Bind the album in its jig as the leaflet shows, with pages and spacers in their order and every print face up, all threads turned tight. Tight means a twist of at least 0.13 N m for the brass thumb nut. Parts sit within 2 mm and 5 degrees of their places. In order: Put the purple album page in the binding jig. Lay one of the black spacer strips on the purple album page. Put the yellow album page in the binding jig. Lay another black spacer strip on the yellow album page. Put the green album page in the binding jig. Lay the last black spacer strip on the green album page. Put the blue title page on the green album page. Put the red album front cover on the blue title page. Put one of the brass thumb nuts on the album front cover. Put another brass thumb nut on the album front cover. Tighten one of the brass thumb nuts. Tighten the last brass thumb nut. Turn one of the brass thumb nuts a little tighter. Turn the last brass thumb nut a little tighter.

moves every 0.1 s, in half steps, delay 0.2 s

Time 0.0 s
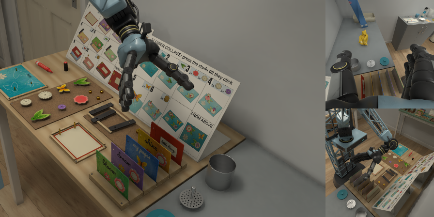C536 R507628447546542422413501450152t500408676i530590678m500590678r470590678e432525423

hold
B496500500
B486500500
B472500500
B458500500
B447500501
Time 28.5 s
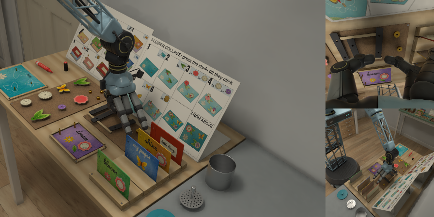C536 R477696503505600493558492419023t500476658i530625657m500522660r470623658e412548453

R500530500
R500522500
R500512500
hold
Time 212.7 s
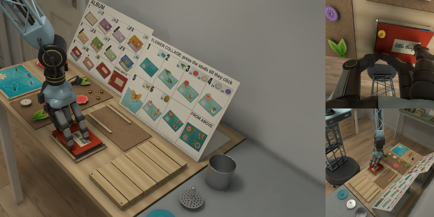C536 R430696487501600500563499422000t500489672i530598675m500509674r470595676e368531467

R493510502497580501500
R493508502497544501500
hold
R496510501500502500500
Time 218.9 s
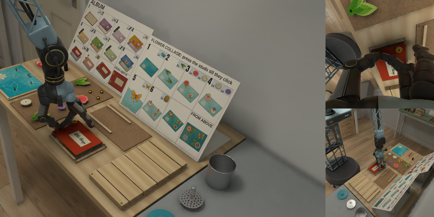C536 R429697488502600501591498542000t500489672i530595676m500510675r470601674e385524458

R495484496t500486504i500520487m500513503r500516489
R497478497t500485504i500516489m500515503r500515488
R501478498t500490502i500511491r500507494
R500482500m500504501r500505496
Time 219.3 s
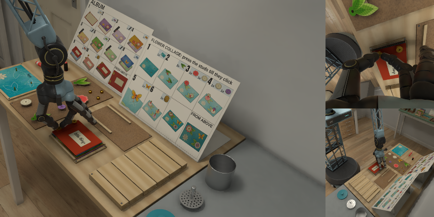C536 R428694488501600501591498542012t500481674i530615665m500517677r470617664e384521458

R500488500r500503497
Ri500502498m500499500r500505496
Rr500505496
hold
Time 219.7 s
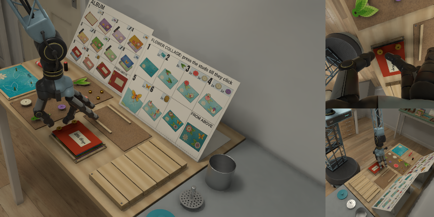C536 R428691488501600501591498541026t500475676i530624658m500524678r470620661e383519457

hold
Rr500501499
hold
hold
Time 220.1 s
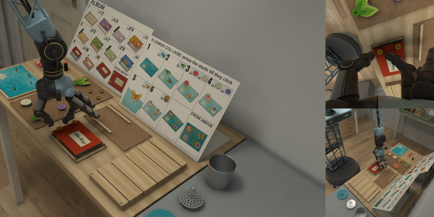C536 R428691488501600501591499541026t500474676i530625657m500524678r470623659e383520457

R503500503500486500500
R510500509500470500500
R519500519500446500500
R527500526500426500500
R534498532500412500500
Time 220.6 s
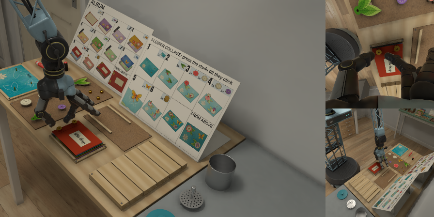C536 R430691490501600501581499559026t500474676i530625657m500523678r470623659e385520456

R536500533502408501500e547514484
R532504530502408501500e549516485
R524508523500414500500e550518483
R516514516500430500500e540516486
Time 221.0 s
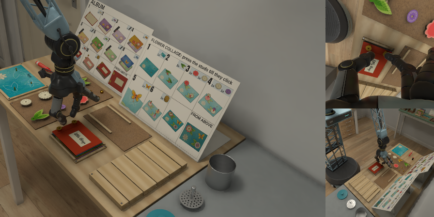C536 R437692496500600501530499595026t500474676i530625657m500523678r470623659e395523453

R508518509502450501500
R503518503502474501500
R502516501
R500514500
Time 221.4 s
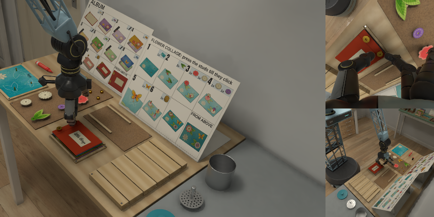C536 R439695498500600501492499600026t500474676i530625657m500523678r470623658e402526451

R498510499
hold
R500502500
R500500500
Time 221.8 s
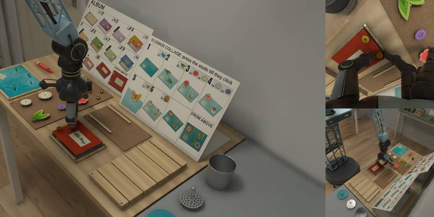C536 R439697498500600501492499600026t500474676i530625657m500523678r470623658e402528451

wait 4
Rt500503500m500497500
R502502501t500504500m500495500
Rt500504500
Rt500504500m500495500
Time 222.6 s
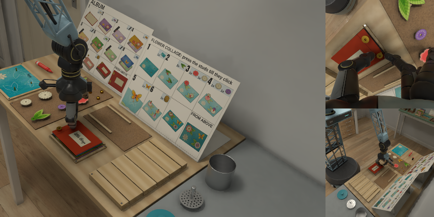C536 R439697498500600501492499600025t500475676i530625657m500523678r470623658e402528451

R501500498t500504500m500495500
R501502498500502500500t500504500m500495500
R500504500500514500500t500504500m500499500
R500506500500532500500t500505498i500499501m500490496r500501499
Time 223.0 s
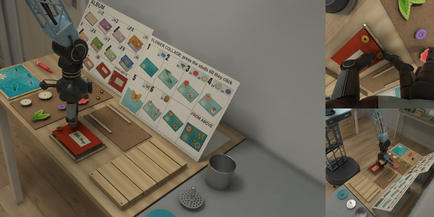C536 R439697498500600501492499600015t500480676i530625657m500518678r470623658e402528451

R500506500500552500500t500516493i500494505m500473487r500498502
R500506500500568500500t500525487i500493506m500459476r500494505
R500504500500576500500t500528486i500492506m500456473r500491507
R501504498500578500500i500492506r500491507
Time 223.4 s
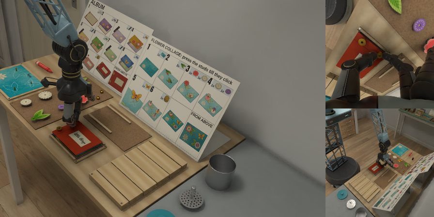C536 R439697498500600501525499597011t500482675i530621660m500516677r470621661e399529454

R502510494498578499500t500519491i500492506m500467481r500494505
R500512494498578499500t500518491i500492505m500466480r500498502
R498512493498578499500i500492505r500499501e457518528
R498512493498574499500i500492505m500467480e460518527
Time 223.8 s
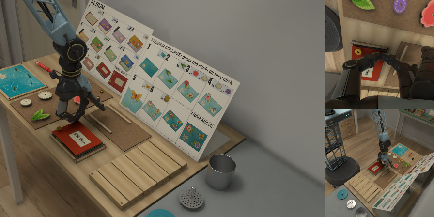C536 R440697499501600501566498575000t500489672i530613666m500509675r470610669e393529457

R498512493497550501500t500517491i500492505m500468481r500498501e473516518
Rt500516492i500492505m500470482
Rt500515492i500491504m500470483r500499501
Ri500493503m500471483r500497502
